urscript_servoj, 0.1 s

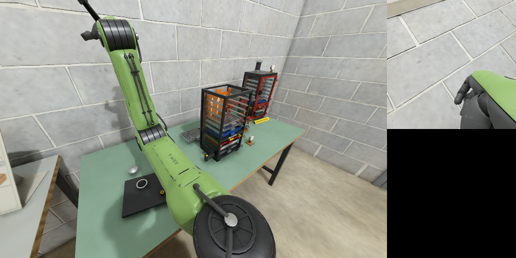R joints 82 31 92 -78 71, 623 -432 1334, 99 6 -14, 11 -92 38, 28, tips 16 17 107, 17 77 107, 7 44 74, -10 40 66. Torso joints 498. Base. Head -65 31. Camera 88 -82 1277, 36 -78 -52, -91 -42 0
servoj([1.4248, 0.5440, 1.6137, -1.3663, 1.2455])
rq_move(180)
set_thumb([0.016, 0.017, 0.107])
set_index([0.017, 0.077, 0.107])
set_middle([0.007, 0.044, 0.074])
set_ring([-0.010, 0.040, 0.066])
set_torso([0.498])
set_base([0.000, 0.000, 0.0000])
set_head([-1.1373, 0.5414])

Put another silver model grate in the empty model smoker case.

servoj([1.4196, 0.5494, 1.6061, -1.3670, 1.2470])
rq_move(179)
set_thumb([0.015, 0.017, 0.107])
set_index([0.016, 0.077, 0.108])
set_middle([0.007, 0.044, 0.075])
set_ring([-0.010, 0.040, 0.065])
set_base([0.000, 0.000, -0.0002])
